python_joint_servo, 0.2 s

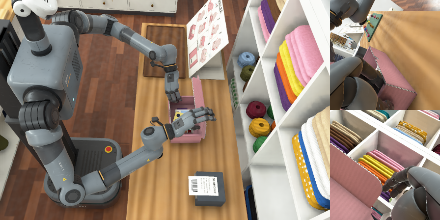R joints 11 36 -27 103 -78 -16 109, 636 -109 1029, 86 24 -44, 40 19 89, 78, tips 16 -1 124, 28 94 125, 6 94 124, -17 94 121. L joints 21 50 -31 115 78 -56 -61, 536 105 874, 37 -15 -92, 9 99 -12, 4, tips 17 -37 123, 24 -58 124, 6 -56 124, -13 -55 121. Torso joints 655. Base. Camera 439 -703 1991, 4 55 -83, 100 1 5
right.servo_j([0.188, 0.631, -0.470, 1.799, -1.359, -0.271, 1.908])
right.gripper.move(0.078)
right.move_thumb(0.016, -0.001, 0.124)
right.move_index(0.028, 0.094, 0.125)
right.move_middle(0.006, 0.094, 0.124)
right.move_ring(-0.017, 0.094, 0.121)
left.servo_j([0.373, 0.873, -0.543, 2.005, 1.360, -0.986, -1.061])
left.gripper.move(0.004)
left.move_thumb(0.017, -0.037, 0.123)
left.move_index(0.024, -0.058, 0.124)
left.move_middle(0.006, -0.056, 0.124)
left.move_ring(-0.013, -0.055, 0.121)
torso.move(0.655)
base.move(0.000, 0.000, 0.000)

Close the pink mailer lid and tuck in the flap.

right.servo_j([0.234, 0.845, -0.465, 1.744, -1.655, -0.227, 2.448])
right.gripper.move(0.082)
right.move_thumb(0.016, -0.003, 0.124)
right.move_index(0.028, 0.096, 0.125)
right.move_middle(0.006, 0.096, 0.124)
right.move_ring(-0.017, 0.096, 0.121)
left.servo_j([0.372, 0.871, -0.544, 2.004, 1.359, -0.984, -1.061])
left.gripper.move(0.000)
left.move_thumb(0.021, -0.063, 0.111)
left.move_index(0.023, -0.042, 0.118)
left.move_middle(0.006, -0.048, 0.120)
left.move_ring(-0.013, -0.050, 0.118)
